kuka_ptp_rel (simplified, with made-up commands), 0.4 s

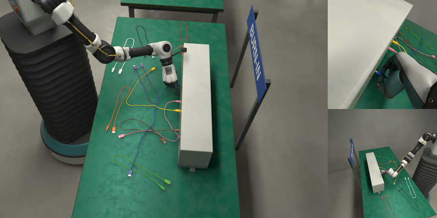R joints 19 22 56 -20 -83 127, 414 -557 39, 23 -19 -95, -59 -80 2, 0, tips 19 35 107, 19 54 108, 6 45 62, -10 44 56, -22 42 51. Torso joints 439. Base. Camera -356 -1307 1344, 39 42 -82, 77 -64 3

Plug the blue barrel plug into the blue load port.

PTP_REL {A1 1.15, A2 -0.14, A3 -1.60, A4 -0.11, A5 -0.29, A6 0.98}
